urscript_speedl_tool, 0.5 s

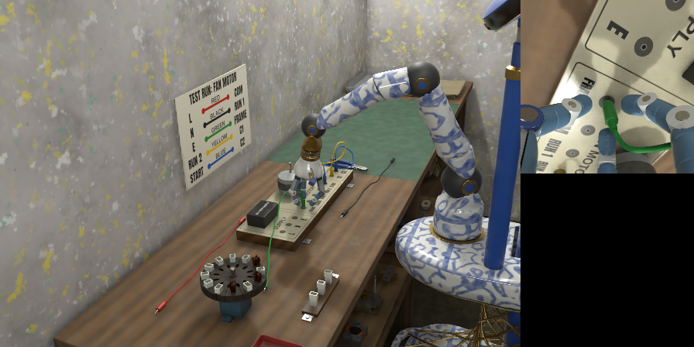R 91 800 1566, -13 99 8, -88 -15 44, 33, tips 0 -25 147, 21 12 146, -21 12 146. Base. Camera 866, -2 41 91, 100 6 0

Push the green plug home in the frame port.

speedl(in_tool([-0.001, 0.007, -0.003, 0.11, 0.00, 0.00]), a=5)
rq_move(255)
set_thumb([0.000, 0.026, -0.004])
set_index([-0.024, -0.014, -0.005])
set_middle([0.024, -0.014, -0.005])
set_base([0.000, 0.000, 0.000])
